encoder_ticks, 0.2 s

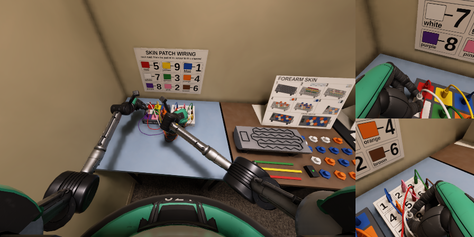R joints 31 0 -52 71 -28 -77 133, 571 8 80, 58 28 -77, 43 -90 0, 1, tips 13 35 124, 16 57 126, 6 45 63, -10 43 56, -22 41 51. L joints 22 14 -10 74 22 -41 47, 634 205 81, 33 -55 -77, -86 -51 0, 1, tips 14 -36 124, 16 -57 126, 6 -45 64, -10 -43 56, -22 -42 51. Torso joints 365. Base. Head 0 49. Camera 89 0 619, 64 0 -77, 0 -100 0
2400,2042,1457,2858,1727,1176,3557,1,13,35,124,16,57,126,6,45,63,-10,43,56,-22,41,51,2302,2212,1937,2889,2301,1583,2584,1,14,-36,124,16,-57,126,6,-45,64,-10,-43,56,-22,-42,51,365,0,0,2048,2049,2601

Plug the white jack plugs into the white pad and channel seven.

2400,2042,1458,2858,1727,1175,3556,0,15,43,122,17,51,123,6,44,66,-10,42,57,-21,41,52,2302,2212,1937,2889,2301,1582,2585,0,16,-43,122,17,-51,124,6,-45,65,-10,-42,57,-21,-41,53,365,0,0,2048,2049,2601
